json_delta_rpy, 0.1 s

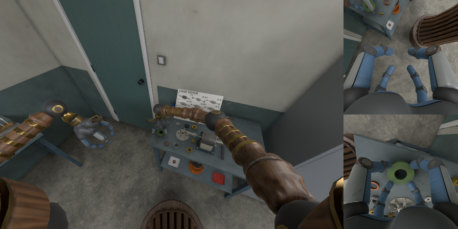R 727 98 30, 0 0 -100, 64 -77 0, 72, tips 0 -46 178, 47 1 178, 0 46 178, -45 0 178. L 493 400 284, 0 -42 -91, -60 -72 34, 62, tips 0 41 179, 41 0 179, 0 -41 179, -41 0 179. Base. Head 0 46. Camera 118 4 894, 69 0 -72, 0 -100 0

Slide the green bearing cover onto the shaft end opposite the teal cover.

{"right": {"position": {"x": 0.0, "y": -0.2, "z": 4.1}, "grip": 0.30}}
